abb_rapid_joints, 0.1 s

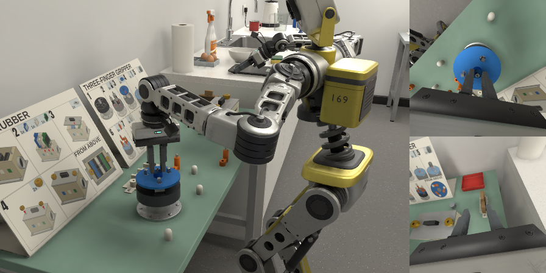R joints 54 88 -53 128 -111 40 26, 471 -286 205, 75 32 -58, 39 -92 0, 37. L joints 113 110 -104 117 -93 100 152, 260 489 128, 0 0 -100, 60 80 0, 18. Torso joints 369. Base. Camera -350 1177 603, 51 -76 -39, -83 -56 1
T_ROB_R: MoveAbsJ [54.0,87.9,-52.8,127.5,-111.0,39.9,26.1], vmax, fine, tool0;
T_ROB_R: g_MoveTo 37.4;
T_ROB_L: MoveAbsJ [113.1,109.7,-104.1,117.3,-93.4,100.4,151.6], vmax, fine, tool0;
T_ROB_L: g_MoveTo 17.8;
Set_torso [368.9];
Set_base [0.0,0.0,0.0];

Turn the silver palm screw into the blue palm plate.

T_ROB_L: MoveAbsJ [111.9,109.6,-103.2,117.3,-93.1,100.0,167.1], vmax, fine, tool0;
Set_base [-0.1,0.0,0.0];
